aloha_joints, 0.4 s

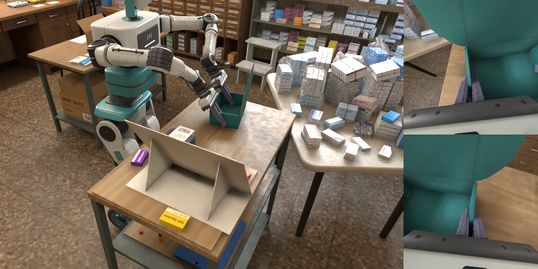R joints 101 15 -126 104 -130 58 -74, 547 -54 20, 59 3 -81, 4 -100 0, 9. L joints 90 38 -112 113 -136 68 -87, 535 155 23, 57 3 -82, 4 -100 0, 8. Torso joints 386. Base. Camera 819 -1245 811, -25 78 -58, 94 33 3
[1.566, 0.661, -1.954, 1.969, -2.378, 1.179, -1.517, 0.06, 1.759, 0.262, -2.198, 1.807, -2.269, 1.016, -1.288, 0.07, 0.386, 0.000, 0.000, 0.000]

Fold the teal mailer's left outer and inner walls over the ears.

[1.561, 0.667, -1.957, 1.973, -2.396, 1.173, -1.510, 0.00, 1.863, 0.295, -2.147, 1.836, -2.112, 1.028, -1.399, 0.20, 0.386, 0.000, 0.000, 0.000]
